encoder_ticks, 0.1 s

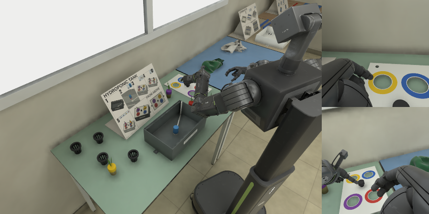R joints 32 72 -56 133 30 -31 103, 444 -141 202, 11 76 -65, 99 -14 0, 54, tips 12 6 105, 20 72 105, 5 72 105, -8 34 56, -18 33 50. L joints 37 1 -41 70 -17 -69 107, 659 31 84, 45 -35 -82, -61 -79 0, 61, tips 13 11 103, 13 -89 104, 5 -37 62, -8 -33 55, -18 -33 50. Torso joints 829. Base. Camera -344 741 947, 66 -32 -68, -44 -90 0
2412,2868,1411,3560,2386,1691,3218,54,12,6,105,20,72,105,5,72,105,-8,34,56,-18,33,50,2468,2055,1582,2842,1860,1260,3271,61,13,11,103,13,-89,104,5,-37,62,-8,-33,55,-18,-33,50,829,0,0,2048

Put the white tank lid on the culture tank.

2413,2868,1411,3560,2387,1691,3217,54,13,6,105,20,72,106,5,72,105,-8,34,56,-18,33,50,2483,2034,1579,2774,1848,1298,3290,50,13,4,104,13,-77,105,5,-36,62,-8,-33,55,-18,-33,51,829,0,0,2048
